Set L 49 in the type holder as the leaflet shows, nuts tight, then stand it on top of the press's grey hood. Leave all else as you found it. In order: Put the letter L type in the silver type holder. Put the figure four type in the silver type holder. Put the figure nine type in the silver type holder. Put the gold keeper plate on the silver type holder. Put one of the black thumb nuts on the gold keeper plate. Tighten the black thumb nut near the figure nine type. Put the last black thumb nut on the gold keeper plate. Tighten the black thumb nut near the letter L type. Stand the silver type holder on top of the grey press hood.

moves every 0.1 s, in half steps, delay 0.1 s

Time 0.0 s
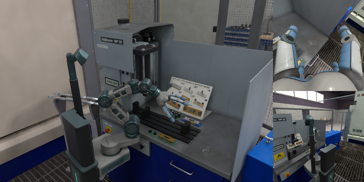C525 R558678558578560482452539421161t500407658i593500658m500593658r407500658e440664576

hold
R500494500
R500480500e500482500
R500464500e500464500
R500454500e500454500
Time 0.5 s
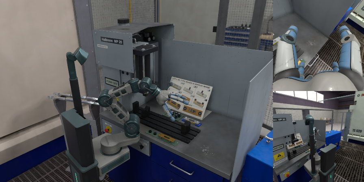C525 R558674558578560482452539421161t500407658i593500658m500593658r407500658e441660576

R500452500e502454501
R500456500e500456500
R500468500e496462499
hold
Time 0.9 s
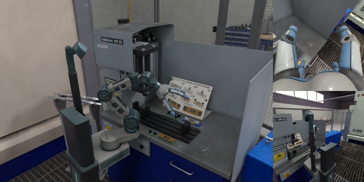C525 R558665558578560482452539421161t500407658i593500658m500593658r407500658e441651576

hold
hold
hold
hold
hold
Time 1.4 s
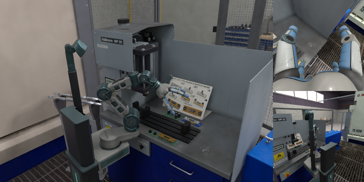C525 R558664558578560482452539421161t500407658i593500658m500593658r407500658e440651576

Ri505500498r495500498
Ri515500493r485500493
Ri525500485r475500485
hold
Ri514500490r486500490
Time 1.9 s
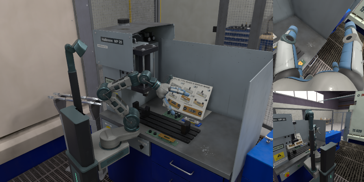C525 R558664558578560482452539421161t500407658i614500646m500593658r386500646e440651576

Ri510500492r490500492
hold
hold
R500480500t500506500m500494500
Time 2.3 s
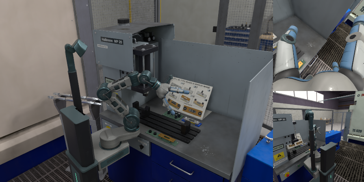C525 R558664558578560482452539421161t500407658i624500639m500593658r376500639e440651576

R500464500t500512500m500488500
R500474500t500511500m500489500
R500490500t500511499m500489499
Rt500511500m500489500
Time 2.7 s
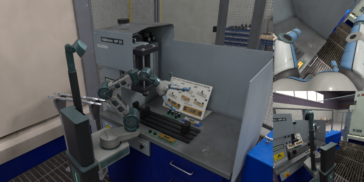C525 R558660558578560482452539421141t500421658i624500638m500580658r376500638e442649576

Rt500511500m500489500
Rt500512500m500489500
Rt500511500m500489500
Rt500512500m500489500 B500500498
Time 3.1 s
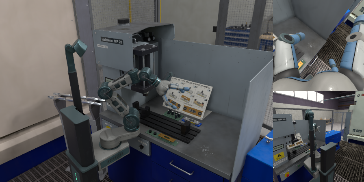C525 R558659558578560482452539421112t500436658i624500638m500567658r376500638e442649576

Rt500512500m500489500 B500500492
Rt500512500m500489500 B500500484
Rt500512500m500488500 B500500476
R501500498t500512500m500488500 B500500469
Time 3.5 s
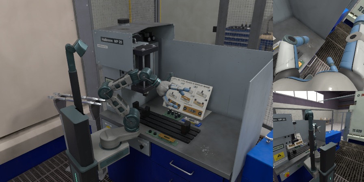C525 R558659553577560478448539424084t500451658i624500638m500554658r376500638e443649576

Rt500512500m500488500 B500500462
R501500498t500513500m500487500 B500500456
Rt500513500m500487500 B500500450
Rt500513500m500487500 B500500444
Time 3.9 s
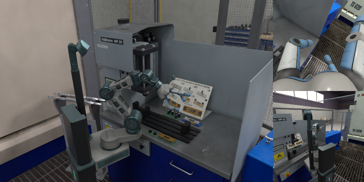C525 R557659535573560468439539431052t500467658i624500638m500538658r376500638e446649574

Rt500506500m500487500 B500500439
R500500498t500503499m500492499 B500500434
Rt500509496i499500501m500487495r501500501 B500500430
Rt500501499i500500499m500498499r500500499 B500500426
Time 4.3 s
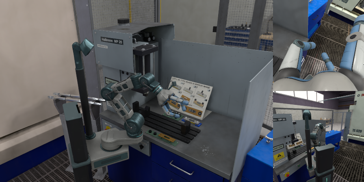C525 R551659510565560454426539445030t500476656i624500638m500525657r376500638e451649570

Rt500507497i498500501m500489495r502500501 B499500423
Rt500511495i494500505m500481491r506500505 B499500421
Rt500515492i493500505m500476487r507500505 B500500419
Rt500492504i503500498m500509505r497500498 B500500418
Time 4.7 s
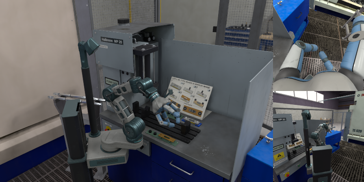C525 R537659482552560439415539465000t500489651i619500642m500507648r381500642e454649565

R500500500t500488507i504500497r496500497 B500500418
Rt500489506 B500500420
Ri502500498r498500498 B500500421
Rm500502501 B500500423
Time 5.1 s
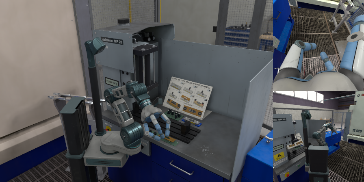C525 R517659458536560428409539487027t500477657i623500639m500523657r377500639e457649559

Ri501500499r499500499 B500500425
B500500429
B500500433
B500500438
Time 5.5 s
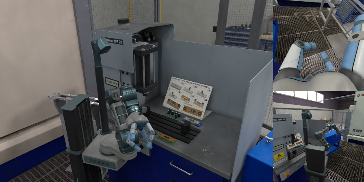C525 R494659441519560422408539508028t500476657i624500638m500523657r376500638e458649553

B500500443
B500500449
B500500456
R502500501 B500500463
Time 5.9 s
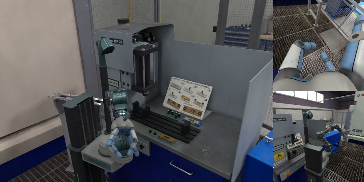C525 R475659432506560420411539522028t500476657i624500638m500523657r376500638e458649549

B500500469
B499500476
B499500484
R502500501 B500500491
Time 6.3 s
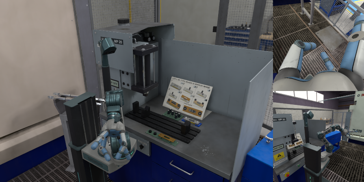C525 R466659429500560420413539529028t500476657i624500638m500523657r376500638e457649547

B504500497
B515500501
R501500498 B530500502
B543500502
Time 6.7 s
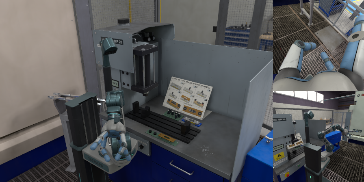C525 R470659426500560420413539530028t500476657i624500638m500523657r376500638e463649543

B549500501
B547500501
B538500501
B525500501
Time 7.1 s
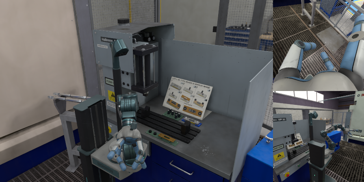C525 R488660413499560420413539530028t500476657i624500638m500523657r376500638e479649531

B510500501
B501500504
B499500510
B501500517
